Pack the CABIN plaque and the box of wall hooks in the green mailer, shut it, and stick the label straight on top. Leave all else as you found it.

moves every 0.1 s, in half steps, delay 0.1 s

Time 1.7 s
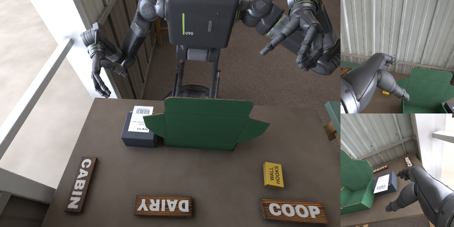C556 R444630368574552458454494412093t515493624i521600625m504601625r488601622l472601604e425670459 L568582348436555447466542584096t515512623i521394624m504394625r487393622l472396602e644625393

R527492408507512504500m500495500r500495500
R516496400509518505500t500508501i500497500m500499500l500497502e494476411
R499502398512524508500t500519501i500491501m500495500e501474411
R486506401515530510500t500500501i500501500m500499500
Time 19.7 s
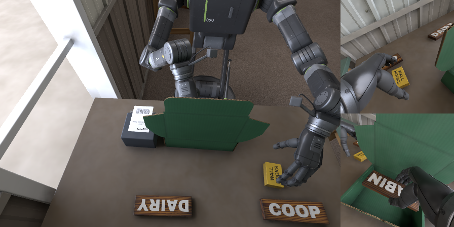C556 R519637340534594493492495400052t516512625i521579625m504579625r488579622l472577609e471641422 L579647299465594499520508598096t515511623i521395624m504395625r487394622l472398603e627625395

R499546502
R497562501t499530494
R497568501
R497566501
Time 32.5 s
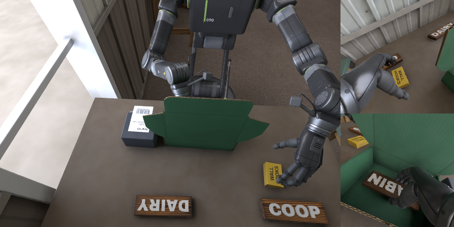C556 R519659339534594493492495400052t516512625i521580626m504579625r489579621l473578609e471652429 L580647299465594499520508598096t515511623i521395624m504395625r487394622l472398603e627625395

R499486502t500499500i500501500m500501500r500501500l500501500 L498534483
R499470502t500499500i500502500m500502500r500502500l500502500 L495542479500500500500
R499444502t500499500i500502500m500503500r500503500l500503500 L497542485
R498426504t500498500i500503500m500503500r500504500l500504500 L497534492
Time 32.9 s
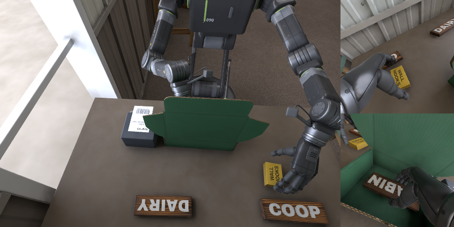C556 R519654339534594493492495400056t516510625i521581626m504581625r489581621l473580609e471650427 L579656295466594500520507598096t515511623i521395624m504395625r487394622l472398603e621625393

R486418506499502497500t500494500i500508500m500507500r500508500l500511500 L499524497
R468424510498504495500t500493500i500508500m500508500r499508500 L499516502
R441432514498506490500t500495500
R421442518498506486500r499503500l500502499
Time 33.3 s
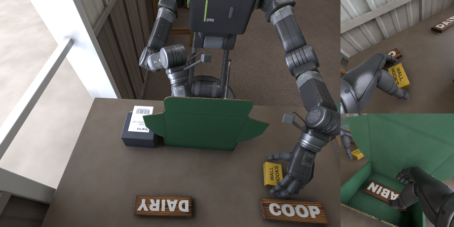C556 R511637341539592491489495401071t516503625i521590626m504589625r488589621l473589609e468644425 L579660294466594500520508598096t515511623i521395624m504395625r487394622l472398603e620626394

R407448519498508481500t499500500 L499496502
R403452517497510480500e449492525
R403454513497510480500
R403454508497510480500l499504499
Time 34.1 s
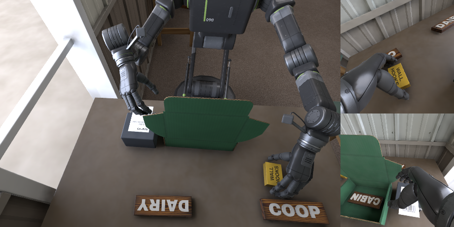C556 R475619342561576479473496404072t515503625i521590626m504590625r487590621l472592608e452638432 L579660294466594500520508598096t515511623i521395624m504395625r487394622l472398603e620625393

R449462442498514474500
R472470436496512478500
R493478440498510483500
R504486453497508487500
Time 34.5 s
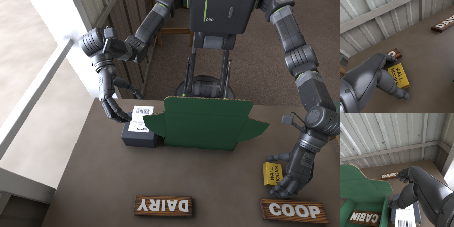C556 R467612327572564472464500407072t515503625i521590626m504590625r487590621l472592608e454630426 L579660294466594500520508598096t515511623i521395624m504395625r487394622l472398603e620625393

R508490468
R507494481499504497500
R504494493
hold
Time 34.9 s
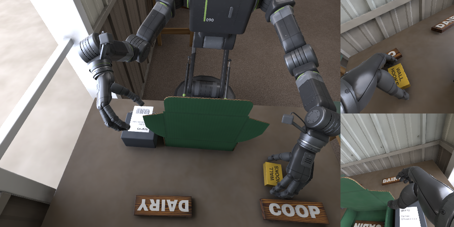C556 R468611323573562470462500407072t515503625i521590626m504590625r487590621l472592608e457628423 L579660294466594500520508598096t515511623i521395624m504395625r487394622l472398603e620625393

hold
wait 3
R503498504
L503496504
hold
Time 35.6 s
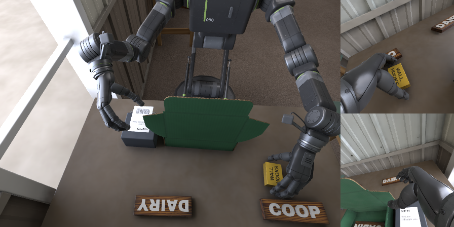C556 R468611324573562470462500408072t515503625i521590626m504590625r487590621l472592608e457628423 L579660294466594500520508598096t515511623i521395624m504395625r487394622l472398603e620625393

hold
L500498504
hold
hold
hold
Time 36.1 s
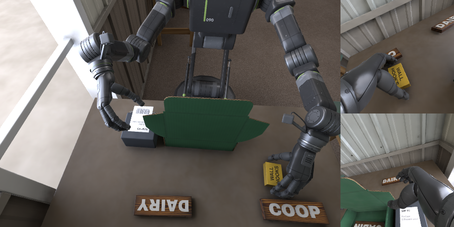C556 R468611324573562470462500408072t515503625i521590626m504590625r487590621l472592608e457628423 L579660294466594500520508598096t515511623i521395624m504395625r487394622l472398603e620626394

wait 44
Lt500490501i500509501m500506500r500506500l500505503
Lt500484501i500515501m500511500r500511500l500509504
Lt500485501i500514501m500512500r500512500l500510505
Lt500488500i500512500m500512500r500512500l500510503
Lt500499500i500501500m500511500r500511500
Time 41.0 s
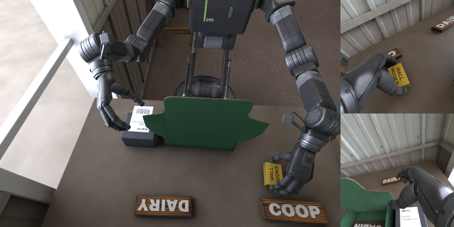C556 R468611324573562470462500408072t515503625i521590626m504590625r487590621l472592608e457628423 L579660294466594500520508598072t515496624i521410625m504409625r488409622l472411609e620626394

Lt500495500i500502500m500498500r500505500l500501500
Lt500489500i500504500m500496500r500501500
Lt500484500i500505500m500496500
Lm500501500
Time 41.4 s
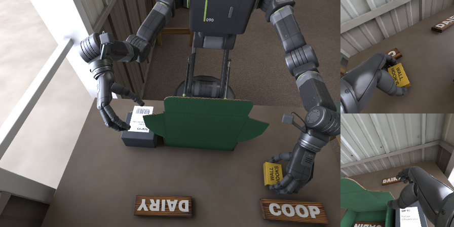C556 R468611324573562470462500408072t515503625i521590626m504590625r487590621l472592608e457628423 L579660294466594500520508598072t515495624i521409625m504407625r487410622l472410609e620626394

Lt500486500i500509501m500503500l500501501
Lt500488500
hold
hold
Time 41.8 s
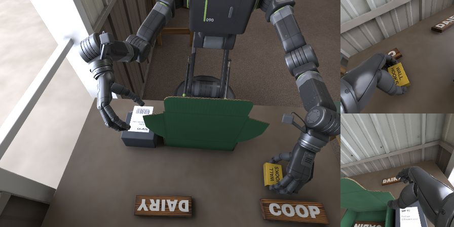C556 R468611324573562470462500408072t515503625i521590626m504590625r487590621l472592608e457628423 L579660294466594500520508598070t515494624i521409626m504408625r487409622l472411609e620626394

L502486505
L502476510
L501460525
L499454545
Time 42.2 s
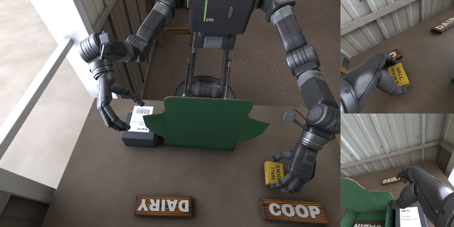C556 R468611323573562470462500407072t515503625i521590626m504590625r487590621l472592608e457628423 L579655297466594499520508598070t515494624i521409626m504408625r487409622l472411609e623626394

L498452569
L495456588e568526530
L488460597502500501500e563522530
L478460599e550516526
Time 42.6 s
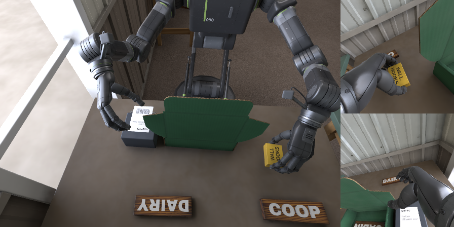C556 R468611324573562470462500407072t515503625i521590626m504590625r487590621l472592608e457628423 L578647312466594499519508598070t515494624i521409626m504408625r487409622l472411609e637632400

L465460594
R500498500 L452460588
L438462576
L425468567
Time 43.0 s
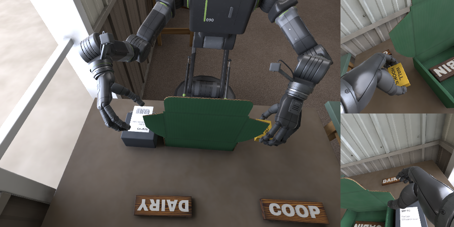C556 R468611323573562470462500407072t515503625i521590626m504590625r487590621l472592608e457628423 L569639331466594499519508598070t515494624i521409626m504408625r487409622l472411609e641634403

L413474550
L405480536
L398484524
L395490516
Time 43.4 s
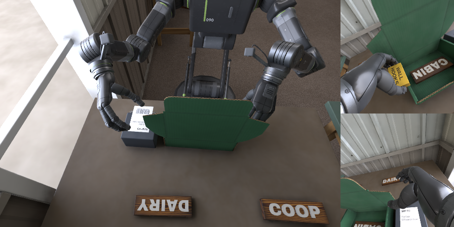C556 R468611323573562470462500408072t515503625i521590626m504590625r487590621l472592608e457628423 L547635339466594500520507598070t515494624i521409626m504408625r487409622l472411609e629633398

L397496507
L399500504
L409502502e428484487
L425502502
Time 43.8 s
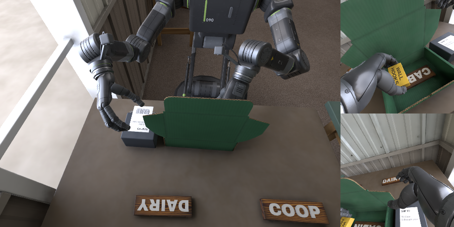C556 R468611323573562470462500408072t515503625i521590626m504590625r487590621l472592608e457628423 L528636340466594500520507598070t515494624i521409626m504408625r487409622l472411609e612631395

L448502500
L469502500
L487498500
hold
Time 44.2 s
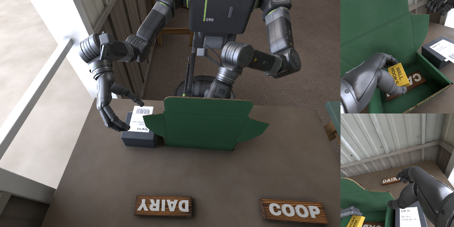C556 R468612323573562470462500408072t515503625i521590626m504590625r487590621l472592608e457628423 L520637340466594500520507598070t515494624i521409626m504408625r487409622l472411609e606630394

hold
L503498504
L503500504t502487500i499509500
L504510502
L504522502
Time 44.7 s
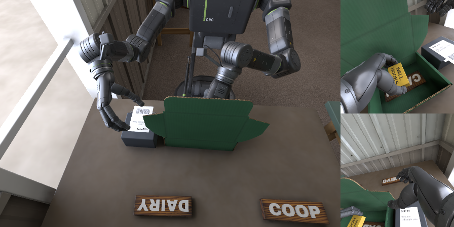C556 R468611323573562470462500407072t515503625i521590626m504590625r487590621l472592608e457628423 L520637340466594500520507598070t515494624i521409626m504408625r487409622l472411609e606630394

L504540502
L504552502
L505554503t500487500
L505546503
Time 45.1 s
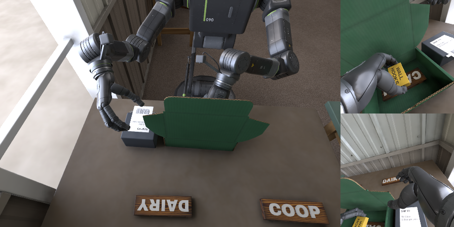C556 R468611323573562470462500408072t515503625i521590626m504590625r487590621l472592608e457628423 L520646340466594500520507598070t516494624i521409625m504408625r487409622l472411609e607636397

L503534504
L501524503
L501514503
L502508501t499487499
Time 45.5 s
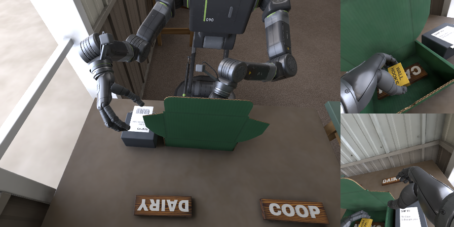C556 R468611323573562470462500408072t515503625i521590626m504590625r487590621l472592608e457628423 L521653340466594500520507598070t516494625i521409625m504408625r487409622l472411609e608639398

L502504501
hold
hold
hold
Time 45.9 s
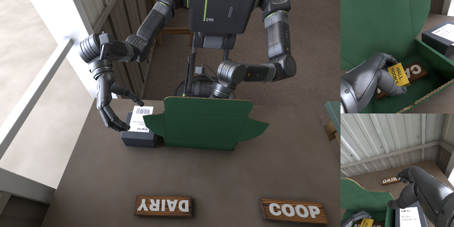C556 R468611323573562470462500408072t515503625i521590626m504590625r487590621l472592608e457628423 L521655340466594500520507598071t515495624i521409625m504408625r487409621l472411609e608640398

hold
hold
L504498502
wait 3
Lt500494500i500504500m500501500r500501500
Lt500501500i500501500m500501500r500501500
Li500499500m500499500r500499500l500499500
Lt500501500i500498500m500498500r500498500l500498499
Lt500501500i500497500m500497500r500497500l500497499
Lt500502500i500497500m500496500r500497500l500496499
Lt500510500i500493500m500492500r500492500l500493497
Lt500509500i500495500m500494500r500494500l500492497
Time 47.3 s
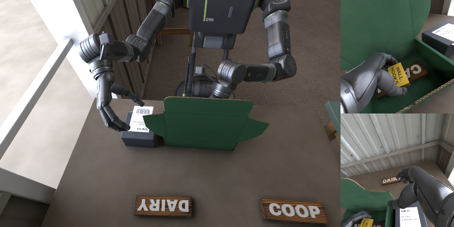C556 R468611323573562470462500408072t515503625i521590626m504590625r487590621l472592608e457628423 L521655340466594500520507598080t515499624i521404625m504403626r487405622l473409609e608640398

Lt500506500m500498500
Ll499493497
L502488501i500501500
L502474501
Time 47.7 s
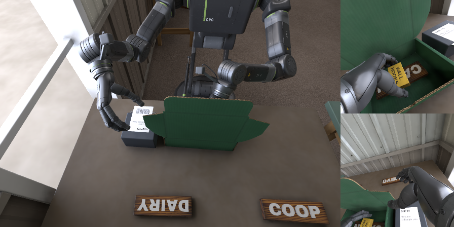C556 R468611323573562470462500408072t515503625i521590626m504590625r487590621l472592608e457628423 L521654340466594500520507598089t515505624i521401625m504401626r487401622l472402606e608640398

L501450503e497472485
L502426505498500499500
L504404509496500495500
L502394517492500494500
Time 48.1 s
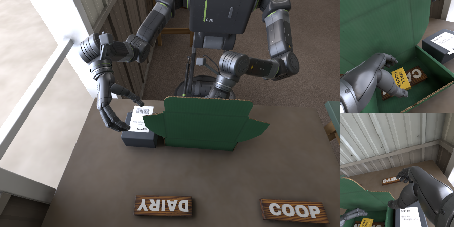C556 R468611323573562470462500408072t515503625i521590626m504590625r487590621l472592608e457628423 L521641340467594499520508598089t515505624i521402625m504401626r487401622l472401605e607632395

L502390522488500492500
L502388522487500491500
L502386517486500488500e481422484
L500386513486500488500
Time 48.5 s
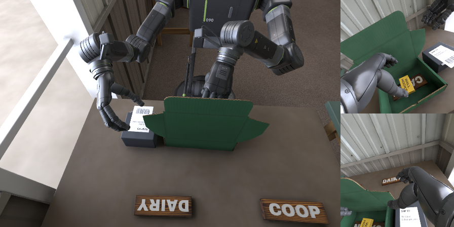C556 R468611323573562470462500408072t515503625i521590626m504590625r487590621l472592608e457628423 L521618344473596490520516597089t515505624i521402625m504401626r487401622l472401605e603619391

L502384505484500487500
L500388496482502486500
L500394478479502484500
L497406458478500482500
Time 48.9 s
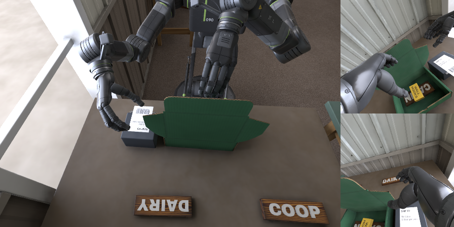C556 R468611323573562470462500408072t515503625i521590626m504590625r487590621l472592608e457628423 L521592341484596476524527593089t515505624i521402625m504401626r487401622l472401605e598601390

L497426440478500482500
L495448427479500484500
L497472427481500488500
L497488436484500492500
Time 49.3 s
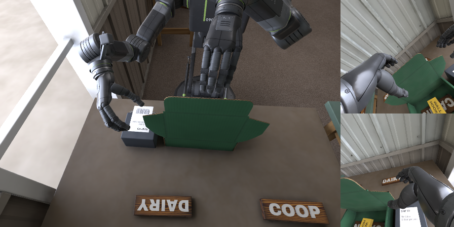C556 R468612323573562470462500408072t515503625i521590626m504590625r487590621l472592608e457628423 L520583326495593463527537589089t515505624i521402625m504401626r487401622l472401605e591590392

L499498454489500494500e484486505
L500502470493500496500e494486503
L501500485e496492503
Le497498501
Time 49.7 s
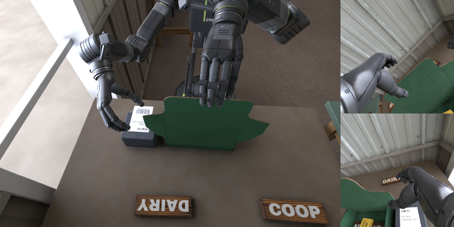C556 R468611323573562470462500408072t515503625i521590626m504590625r487590621l472592608e457628423 L519583319497591460528539587089t515505624i521402625m504401626r487401622l472401605e589587393

hold
hold
hold
L504506502t500494500i500506500m500505500r500506500l500505502
L503512504t500488500i500512500m500511500r500511500l500510504
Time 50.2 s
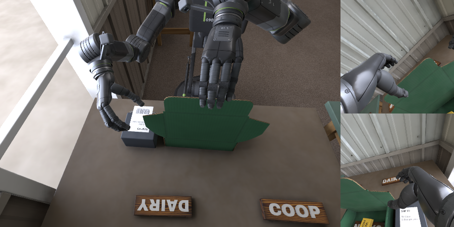C556 R468611323573562470462500408072t515503625i521590626m504590625r487590621l472592608e457628423 L519583319497591460528540587088t515505624i521402625m504401626r487401622l472401605e589587393

L504524505t500488500i500512500m500511500r500512500l500511503
L504532505t500488500i500512500m500512500r500512500l500512501
L505536503497500501500t500488500i500512500m500512500r500512500l500509500
L503534504t500488500i500512500m500512500r500512500
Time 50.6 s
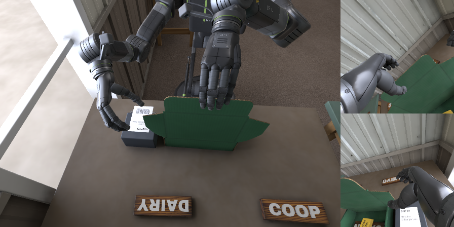C556 R468611323573562470462500408072t515503625i521590626m504590625r487590621l472592608e457628423 L520589320497591459528540587060t515491624i521417625m504415626r487415622l473418611e592592392

L503526504t500490500i500512500m500512500r500512500l500507499
L503516504t500490500i500512500m500513500r500512500l500510499
L503506504t500491500i500512500m500513500r500512500l500510500
L503502504t500490500i500505500m500506500r500505500l500505500
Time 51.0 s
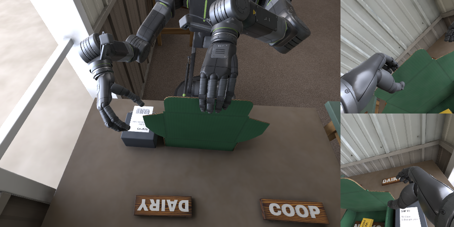C556 R468611323573562470462500407072t515503625i521590626m504590625r487590621l472592608e457628423 L520595320496591458528541587029t515477624i521434625m504433626r487432622l473430609e593596391

Lt500495500i500502500m500502500r500505500l500505500
Lt500497499i500503499m500502499l500504500
Lt500499500i500502500l500503500
Lt500498500i500501500m500501500r500504500l500504500
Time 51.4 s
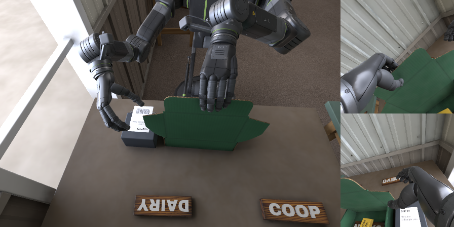C556 R468611323573562470462500408072t515503625i521590626m504590625r487590621l472592608e457628423 L520595320496591458528541587020t515471624i521437625m504436625r487436622l472434609e593596391

Lt500499500i500501500m500502500r500502500l500502500
Lt500496500i500505500m500504500r500505500l500505500
Lt500495500m500505500r500505500l500505500
Li500504500m500505500r500505500l500505500
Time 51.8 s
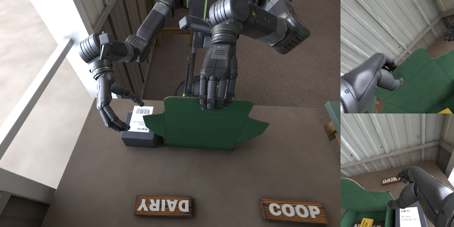C556 R468611323573562470462500408072t515503625i521590626m504590625r487590621l472592608e457628423 L520595320496591458528541587014t515469624i521440625m504439625r487440622l472438609e593596391

Lt500496500i500505500m500505500r500506500l500505500
Lt500496500i500505500m500505500r500506500l500505500
Lt500496500i500505500m500505500l500505500
Lt500495500i500504500m500505500
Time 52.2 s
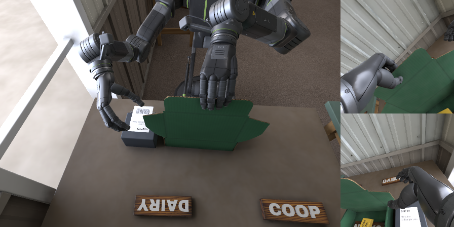C556 R468611323573562470462500408072t515503625i521590626m504590625r487590621l472592608e457628423 L520595320496591458528541587003t515464625i521445626m504446625r487448622l472445609e593596391

Lt500494498i500504498m500501499r500503500l500503500
Lt501485494i499508496m500502498
Lt502478490i499512494m500503497
hold
